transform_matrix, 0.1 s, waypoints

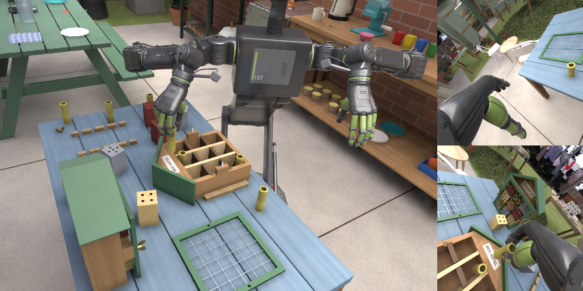R 469 -356 216, 0 0 -100, 87 -50 0, 18, tips 17 31 125, 22 64 125, 3 65 125, -10 40 66, -21 39 60. L 501 162 267, 0 0 -100, -100 0 0, 96, tips 15 12 123, 21 -106 124, 4 -106 125, -13 -107 122, -28 -104 102. Base. Camera 1280 -285 771, -80 7 -60, 3 100 8
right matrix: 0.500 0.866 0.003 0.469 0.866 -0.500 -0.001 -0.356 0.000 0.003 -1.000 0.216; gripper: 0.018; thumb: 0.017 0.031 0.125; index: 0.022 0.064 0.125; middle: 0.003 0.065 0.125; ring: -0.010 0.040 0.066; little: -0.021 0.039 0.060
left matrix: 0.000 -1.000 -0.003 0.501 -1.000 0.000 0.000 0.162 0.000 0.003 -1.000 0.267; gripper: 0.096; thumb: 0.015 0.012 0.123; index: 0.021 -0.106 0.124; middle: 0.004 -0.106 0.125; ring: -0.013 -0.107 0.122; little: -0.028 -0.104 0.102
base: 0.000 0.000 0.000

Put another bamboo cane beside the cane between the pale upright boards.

right matrix: 0.486 0.874 0.000 0.464 0.874 -0.486 -0.001 -0.325 -0.001 0.000 -1.000 0.210; gripper: 0.004; thumb: 0.016 0.044 0.121; index: 0.022 0.060 0.124; middle: 0.004 0.056 0.121
left matrix: 0.000 -1.000 -0.002 0.501 -1.000 0.000 -0.001 0.161 0.001 0.002 -1.000 0.267
